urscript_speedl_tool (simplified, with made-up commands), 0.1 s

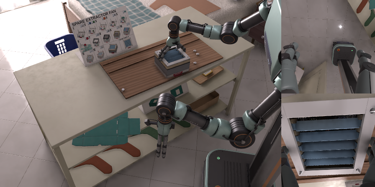R 182 1104 1419, 0 100 0, -90 0 -44, 126, tips 0 -92 134, 12 90 136, -12 90 136. L 82 1022 708, 0 100 0, 20 0 98, 126, tips 0 75 145, 12 -74 147, -12 -74 147. Base. Camera 1214, -1 71 70, 100 2 0

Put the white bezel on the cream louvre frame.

right: speedl(in_tool([0.000, 0.000, 0.000, 0.00, 0.00, 0.00]), a=5)
right: rq_move(0)
right: set_thumb([0.000, -0.059, -0.038])
right: set_index([0.000, 0.054, -0.028])
right: set_middle([0.000, 0.041, -0.024])
left: speedl(in_tool([0.000, 0.000, 0.000, 0.00, 0.00, 0.00]), a=5)
left: rq_move(0)
left: set_thumb([0.000, 0.000, 0.000])
left: set_index([0.000, 0.000, 0.000])
left: set_middle([0.000, 0.000, 0.000])
set_base([0.000, 0.000, 0.00])
